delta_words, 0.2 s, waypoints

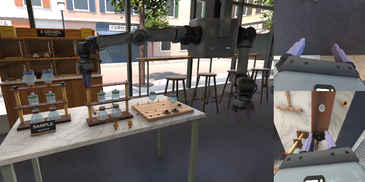R -306 196 960, 0 100 0, 66 0 -75, 38. L 602 409 865, 0 100 0, 98 0 21, 94. Base. Camera 1181, 0 25 97, 100 2 0

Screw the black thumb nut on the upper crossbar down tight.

R right 0 ccw 4 close 22 L right 0 B500500500
